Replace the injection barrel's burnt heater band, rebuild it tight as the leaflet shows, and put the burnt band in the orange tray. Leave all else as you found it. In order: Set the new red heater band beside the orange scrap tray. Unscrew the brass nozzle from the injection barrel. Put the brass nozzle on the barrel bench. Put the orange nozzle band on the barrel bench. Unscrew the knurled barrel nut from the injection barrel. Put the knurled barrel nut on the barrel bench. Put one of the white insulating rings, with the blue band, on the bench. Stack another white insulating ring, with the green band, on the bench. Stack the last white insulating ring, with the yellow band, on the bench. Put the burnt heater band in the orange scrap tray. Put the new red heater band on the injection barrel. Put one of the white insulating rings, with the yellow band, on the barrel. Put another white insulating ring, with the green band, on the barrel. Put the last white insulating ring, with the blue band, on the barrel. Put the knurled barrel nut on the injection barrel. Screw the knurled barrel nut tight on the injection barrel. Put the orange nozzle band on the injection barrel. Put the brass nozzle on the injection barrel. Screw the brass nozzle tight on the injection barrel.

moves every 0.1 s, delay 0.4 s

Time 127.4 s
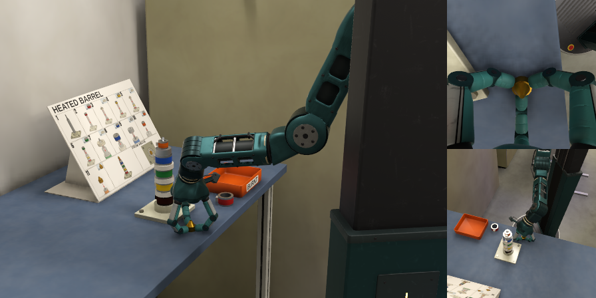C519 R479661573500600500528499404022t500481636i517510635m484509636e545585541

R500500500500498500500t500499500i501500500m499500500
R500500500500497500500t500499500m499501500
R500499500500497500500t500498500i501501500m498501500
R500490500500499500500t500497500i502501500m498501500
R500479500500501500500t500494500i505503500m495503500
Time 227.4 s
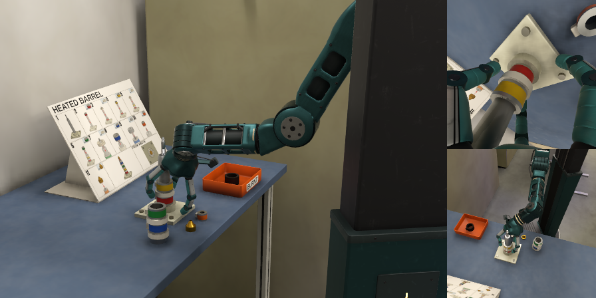C519 R463646597467590527480521404087t500457652i559534653m462522652e539582545

R503499497i497498499
R510494491
R519488484
R527482477
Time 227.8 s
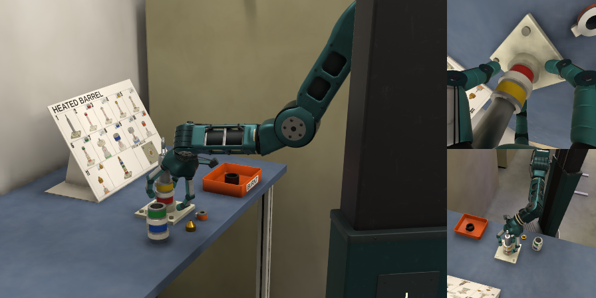C519 R463646597466590527480521404072t500457652i540523653m462522652e539582544

R531483464500497499500
R530487450499491498500
R524494441499484498500
R518499437498480498500
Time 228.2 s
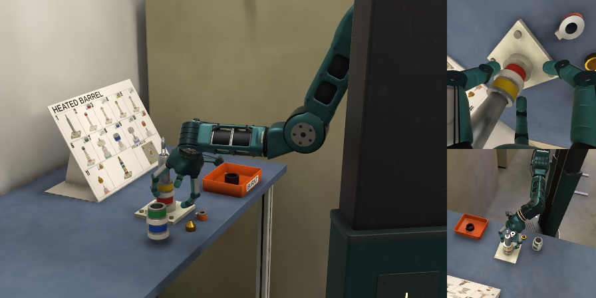C519 R468643592467591527480521404071t500457652i538522652m462522652e545585542

R507502442498478497500
R494503454498478497500
R484502471499481498500
R480501489499487499500
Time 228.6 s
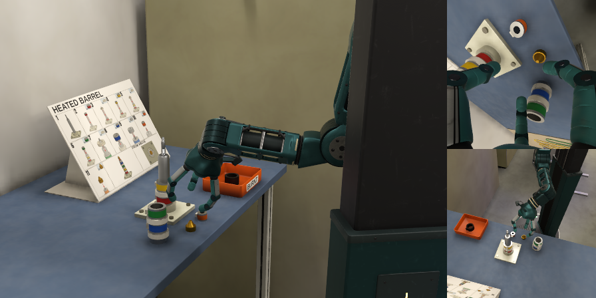C519 R479639572465591521495521402071t500457652i538522652m462522652e562590535

R484500499499493499500
R491500502
hold
hold
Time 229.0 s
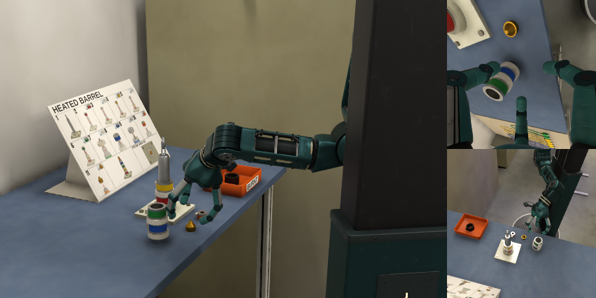C519 R477639555464593510523519405071t500457652i538522652m462522652e568590533

hold
hold
R492505502
R484511504
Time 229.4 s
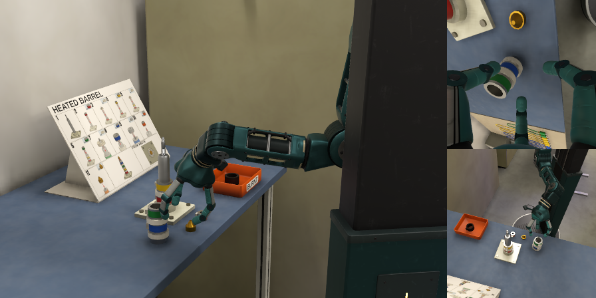C519 R473639556465593508527518405071t500457652i538522652m462522652e565590533

R480513505
R482512504
R486511503
R490510502
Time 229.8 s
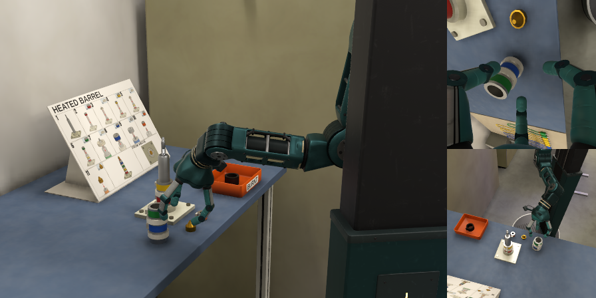C519 R472641556464593508526518405071t500457652i538522652m462522652e564590533

R495506502
R498502501
hold
hold
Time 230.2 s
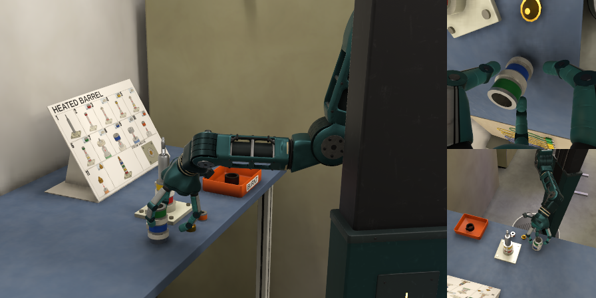C519 R465646557465593508526518405071t500457652i538522652m462522652e556589534

Rt500502500i498499500m502499500
Rt500508500i493496500m507496500
Rt500512500i490494500m510494500
Rt500512500i490494500m510494500
Rt500501499i498499499m502499499
Rt500504498i496498498m508495497
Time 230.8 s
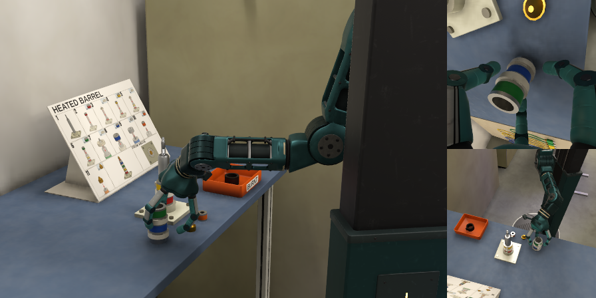C519 R464647558464593508526518405070t500457652i538522652m463522652e554588534

Rt500509496i491495496m514492494
Rt500511496i489494496m515492494
R500498500t500514496i490494497m515491495
R500489500i495497499
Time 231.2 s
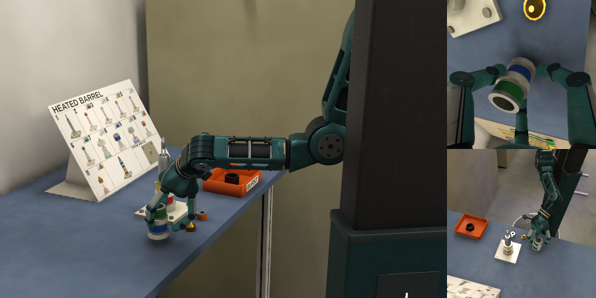C519 R464647558464593508526519405053t500465653i528516652m468518653e554588534

R500477500
R500462502500502500500t500512497
R500451505500504500500
R499439510500509500500
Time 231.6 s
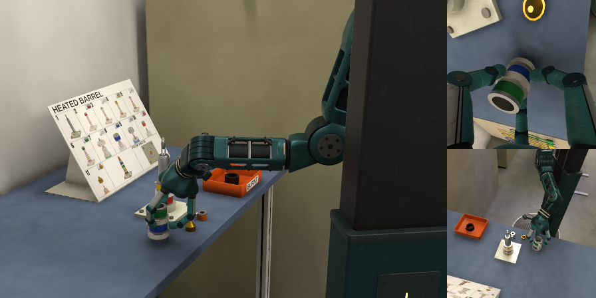C519 R464647558465593508526518405043t500465652i518510648m470517652e554588534

R499433515500513500500
R499433524500516500500
R499440534500518500500
R499456549500518500500
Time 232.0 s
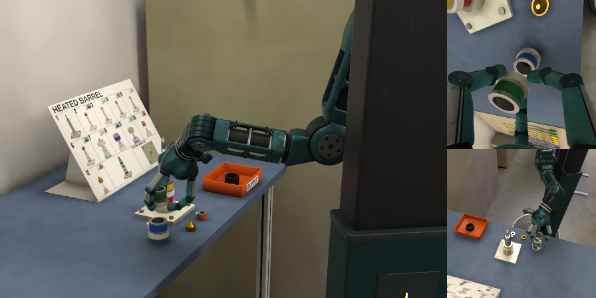C519 R464633559465593509524519405042t500466652i516509648m470517652e554588534

R499474560500516499500
R500491560500514499500
R500501551500512500500
R500508534501508500500
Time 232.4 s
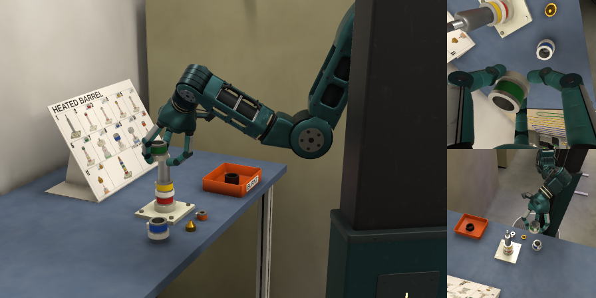C519 R464607568467593516503518402042t500466652i516509648m470517652e543585536

R500511519501503500500
R500508507
hold
hold
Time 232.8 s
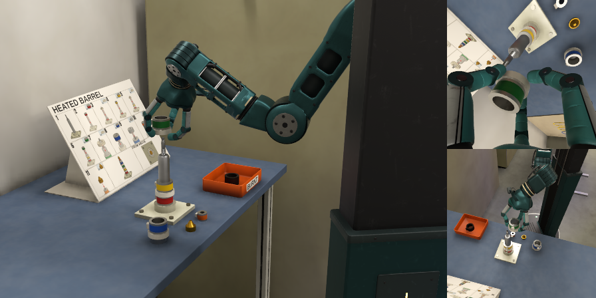C519 R463601591471593522483518403042t500466652i516509648m470517652e534579545

hold
R500509500
R500519500
R501529499
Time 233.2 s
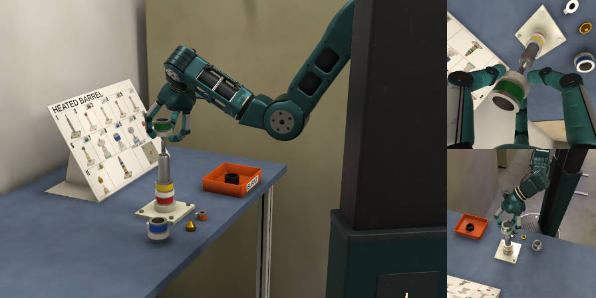C519 R463604596472593523481518404042t500466652i516509648m470517652e534579547

R501533499
R501532499
R500528500
R500526500
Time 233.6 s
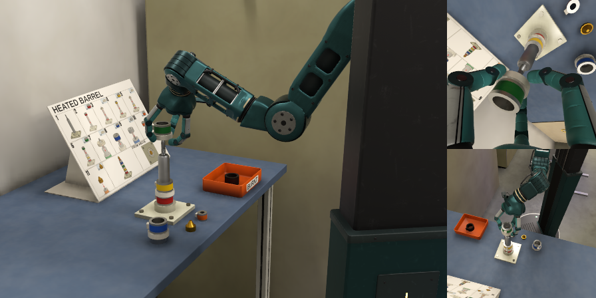C519 R463608596472593523481518404042t500466652i516509648m470517652e535580546

R501527500
R501528500
R500528500
R500523500
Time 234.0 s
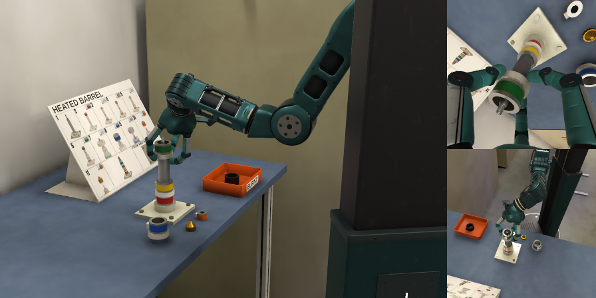C519 R463621596472593523481518404042t500466652i516509648m470517652e538581545

R500516500
Rt500513496m514490495
R501502500m514490495
Rm514490495
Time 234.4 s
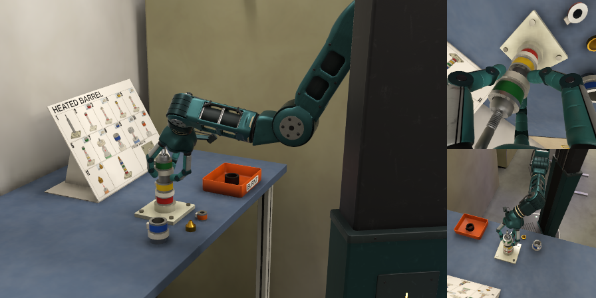C519 R463633596472593523481518404042t500465652i516509648m470517652e539582545

Rm514490495
Rt500510497m511493497
R500500500500499500500t500503499m504497499
R500500500500498500500t500499500m499500500
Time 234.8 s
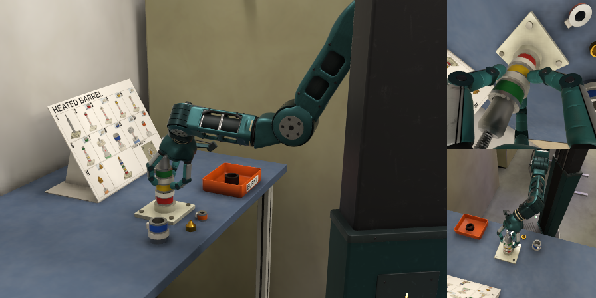C519 R463637596472593523481519404042t500466652i516509648m470517652e539582545

R500500500500497500500t500499500i501501500
R500500501500497500500t500499500i502501500m499501500
R500500501500497500500t500498500i503502501m498501500
R501499500500497500500t500494500i508505502m495503500
R507496494500499500500t500491500i516509503m492505500
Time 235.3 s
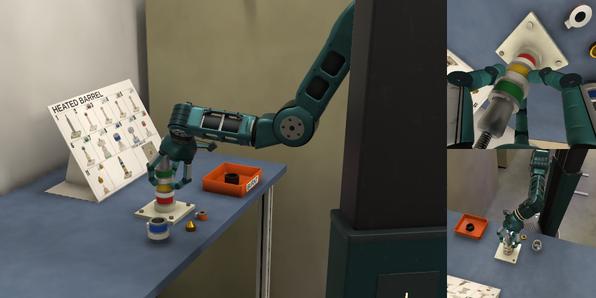C519 R463637596472593523482519403043t500464652i516509648m469518652e539582545

R514491488500501500500t500494500i516509503m495503500
R523485479500503501500t500499500i512507503m499501500
R526483471499502499500
R516489462498493495500i503502501
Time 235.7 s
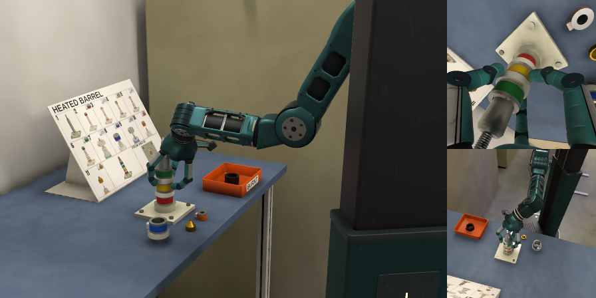C519 R463637596471593522486519403050t500461652i520511649m467519652e540582545

R498497456497482489500i502501500
R481507453495472485500
R470514453494467483500
R470518458494466483500
